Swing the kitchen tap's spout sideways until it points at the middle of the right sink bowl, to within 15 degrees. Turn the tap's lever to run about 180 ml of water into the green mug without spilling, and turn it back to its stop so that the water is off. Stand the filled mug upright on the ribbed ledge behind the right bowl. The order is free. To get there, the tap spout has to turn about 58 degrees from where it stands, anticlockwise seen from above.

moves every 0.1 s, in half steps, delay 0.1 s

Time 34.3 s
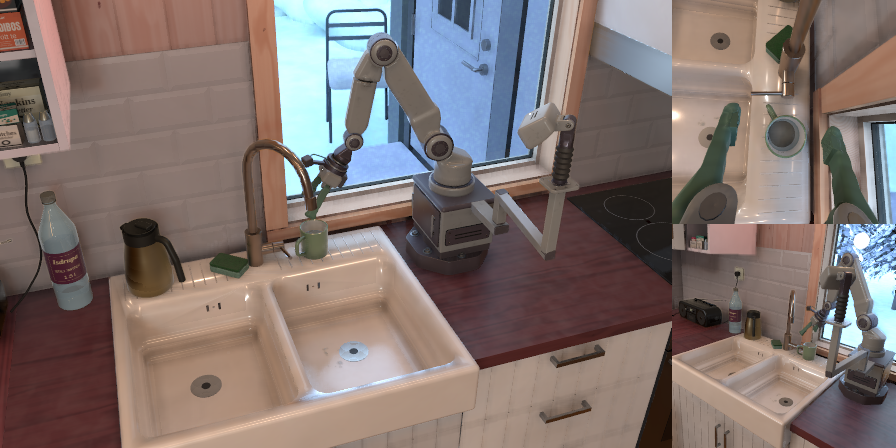C532 R475736661445583493487500599100

hold
hold
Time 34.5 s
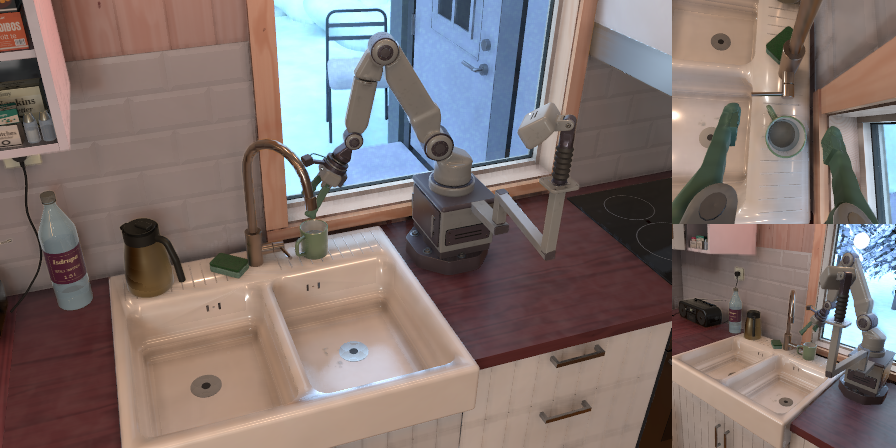C532 R475736661445583493487500599100

R500500500
hold
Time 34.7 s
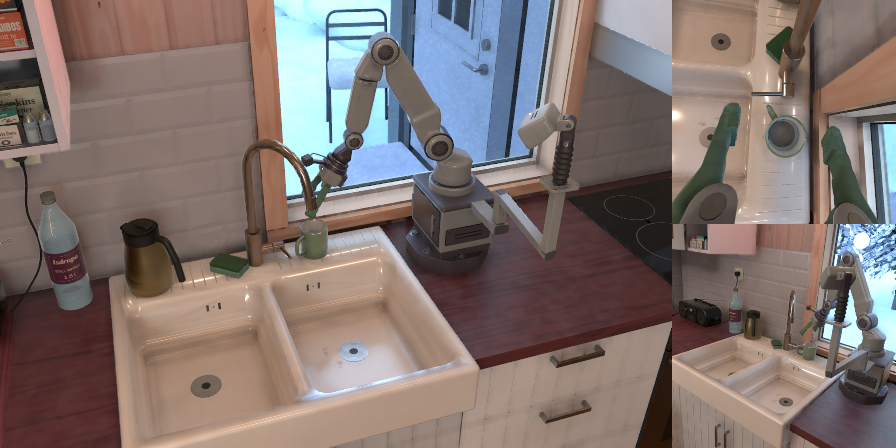C532 R475736661445583493487500599100

hold
hold
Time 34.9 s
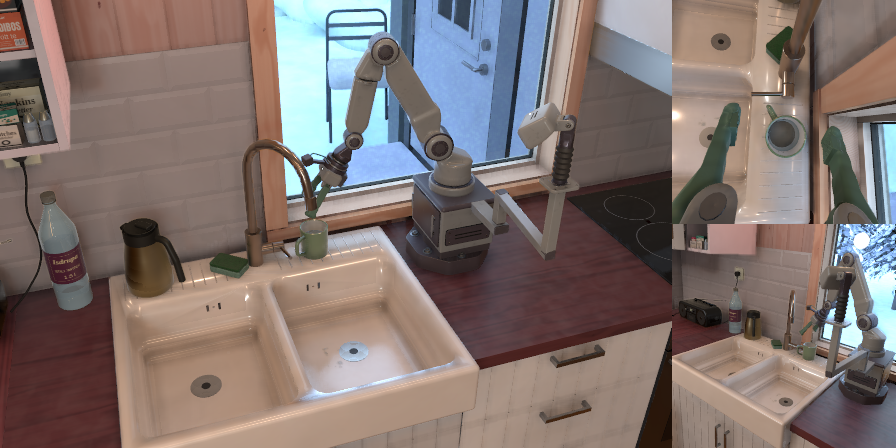C532 R475736661445583493487500599100

hold
hold
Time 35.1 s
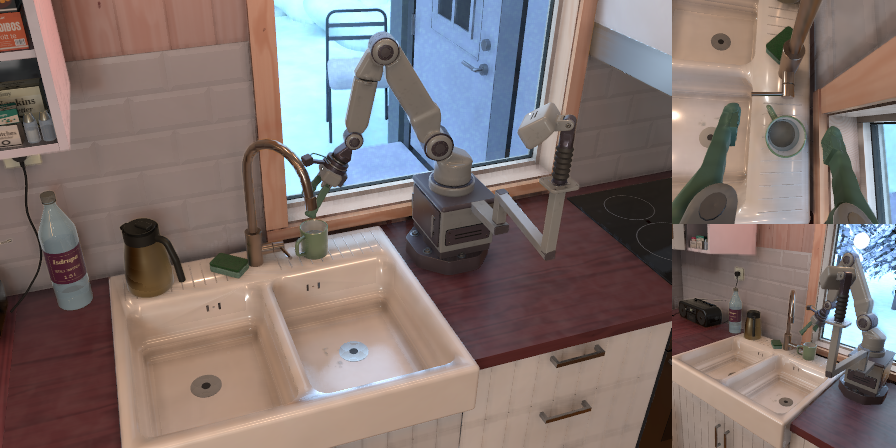C532 R475736661445583493487500599100

hold
hold
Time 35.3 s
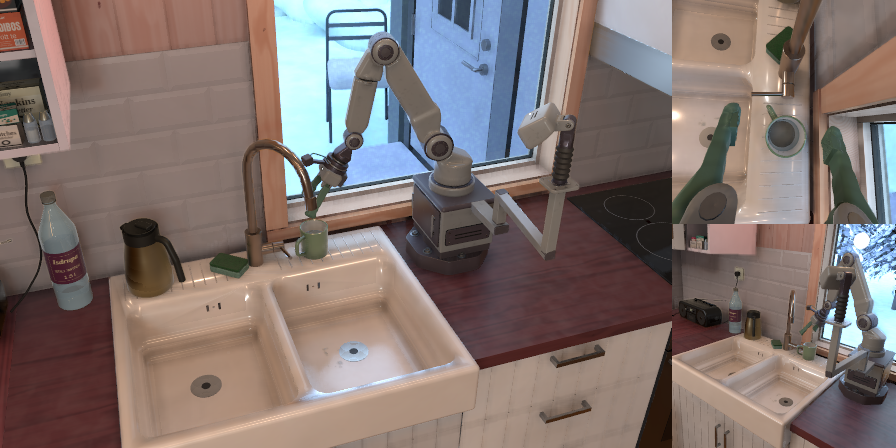C532 R475736661445583493487500599100

hold
hold
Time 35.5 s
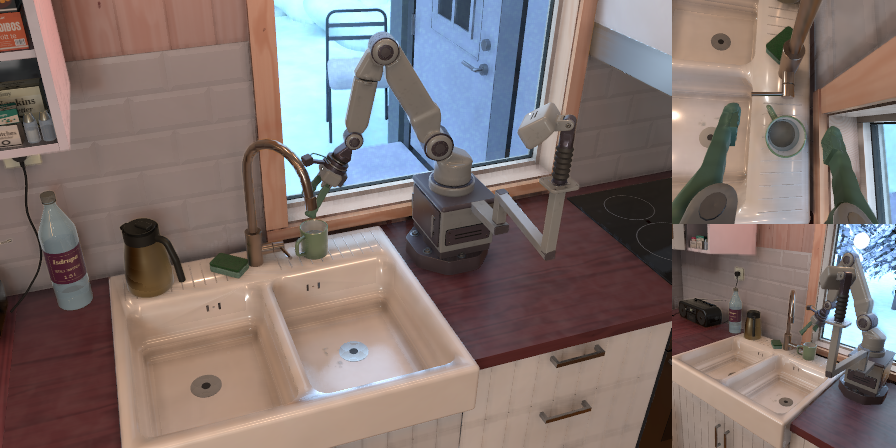C532 R475736661445583493487500599100

hold
hold
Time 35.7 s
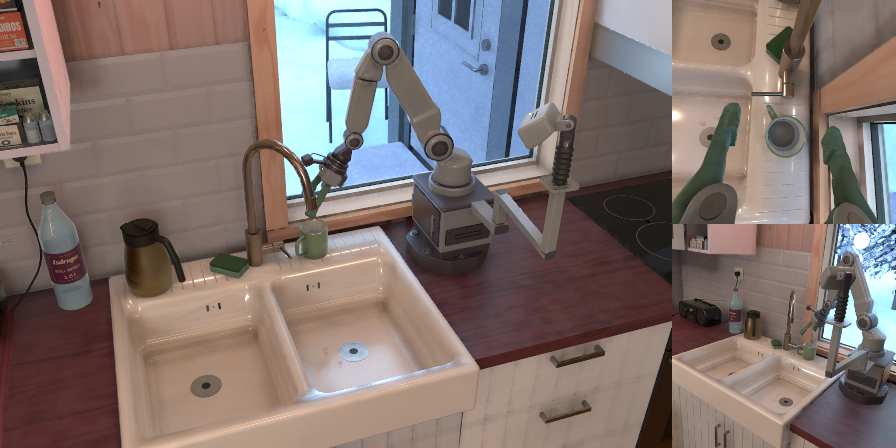C532 R475736661445583493487500599100

hold
hold
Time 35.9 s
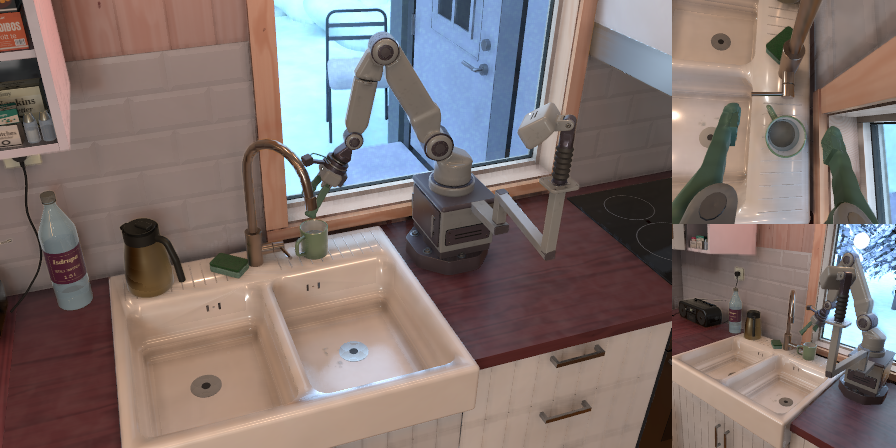C532 R475736661445583493487500599100

done
